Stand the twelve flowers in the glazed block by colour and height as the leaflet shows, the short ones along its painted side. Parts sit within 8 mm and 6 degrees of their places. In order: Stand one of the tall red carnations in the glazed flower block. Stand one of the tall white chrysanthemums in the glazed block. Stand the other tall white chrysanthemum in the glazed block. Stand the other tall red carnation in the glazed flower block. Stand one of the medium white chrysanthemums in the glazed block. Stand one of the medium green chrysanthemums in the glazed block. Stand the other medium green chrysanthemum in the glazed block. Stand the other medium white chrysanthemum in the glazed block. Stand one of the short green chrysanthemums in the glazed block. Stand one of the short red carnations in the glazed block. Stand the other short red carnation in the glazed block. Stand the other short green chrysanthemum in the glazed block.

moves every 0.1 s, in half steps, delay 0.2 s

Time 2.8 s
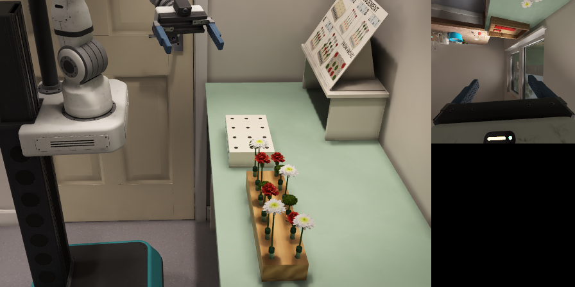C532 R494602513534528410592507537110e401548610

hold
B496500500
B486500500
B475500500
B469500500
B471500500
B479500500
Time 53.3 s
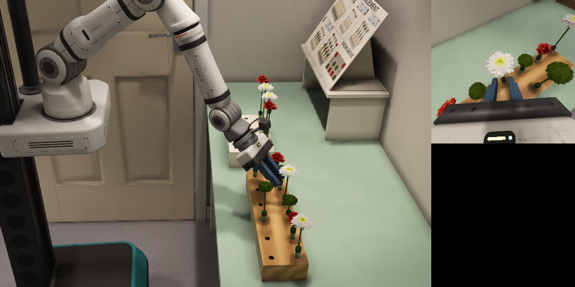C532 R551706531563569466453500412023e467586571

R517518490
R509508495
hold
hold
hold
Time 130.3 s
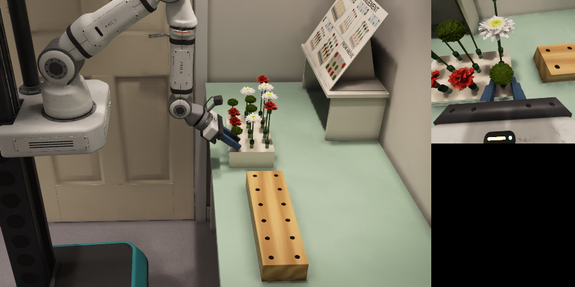C532 R526717599579562501501500400032e476588599

R460468498
R452466493499498503500
R451474468500494507500
R459482438499492510500
R482480415501494509500
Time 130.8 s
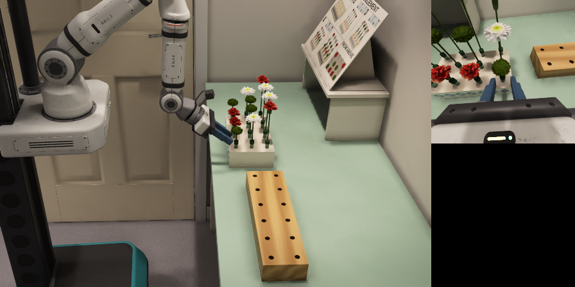C532 R518711598578562501502500400032e470582598

R505472406501498506500
R520466404499502503500
R527464405498504501500
R529466415500506500500
R527470428500506500500
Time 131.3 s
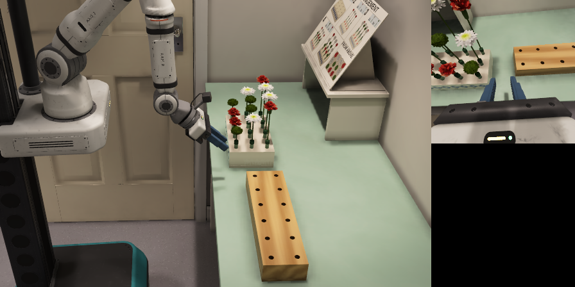C532 R515704577574567504505500400032e458573579

R520478447
R513484467
R507492484500502500500
hold
R500500500
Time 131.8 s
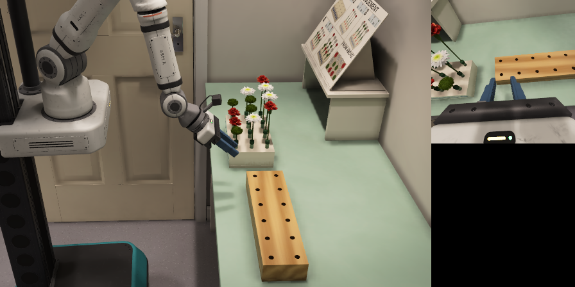C532 R521698559574567502502500400032e451570573

hold
hold
hold
hold
hold
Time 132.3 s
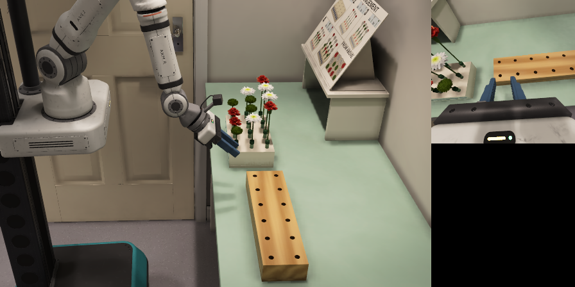C532 R522697559574567501501500400032e451570573

hold
hold
hold
hold
hold
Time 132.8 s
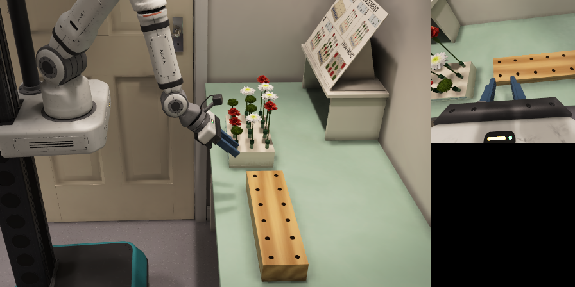C532 R522697559574567501501500400032e451570573

done
